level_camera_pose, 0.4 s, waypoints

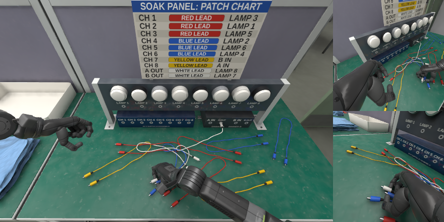R -43 686 224, -36 91 -19, -45 1 90, 9, tips 18 30 107, 18 62 107, 7 45 63, -10 43 56, -22 42 51. L -273 457 282, 46 86 -21, -32 -6 -95, 13, tips 17 -27 106, 18 -66 108, 6 -43 75, -10 -40 66, -22 -39 60. Base. Head 0 47. Camera 1485, 0 73 68, 100 0 0
R489671306464591481455501590009t500500500i500500500m500500500r500500500l500500500 L432614321546586479468494405013t500500500i500500500m500500500r500500500l500500500 B500500500 E500500

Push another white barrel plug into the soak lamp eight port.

R498661310463591481471508595000t502522488i504481489l501499501 Ll501500500
